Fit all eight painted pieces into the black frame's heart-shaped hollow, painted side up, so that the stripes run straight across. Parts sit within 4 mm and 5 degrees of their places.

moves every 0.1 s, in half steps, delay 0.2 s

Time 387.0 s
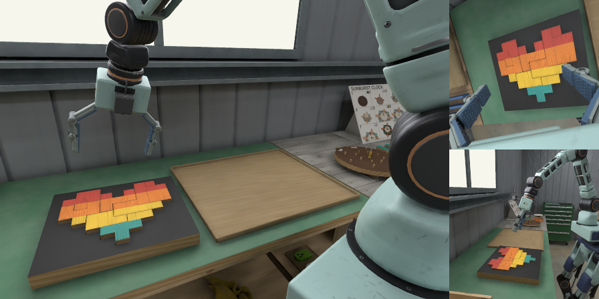C522 R439556387469593517588521543138e525444341

hold
hold
hold
hold
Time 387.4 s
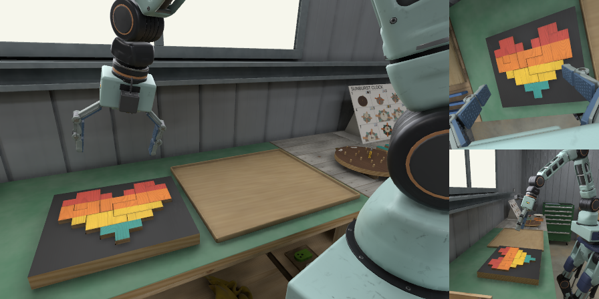C522 R441556386470594517588521543138e527442340

hold
hold
hold
hold
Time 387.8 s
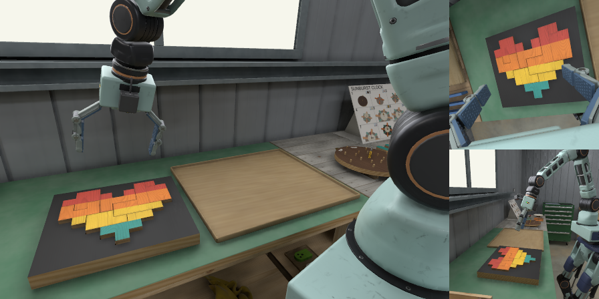C522 R441556386470594517588521543138e527443340

hold
hold
hold
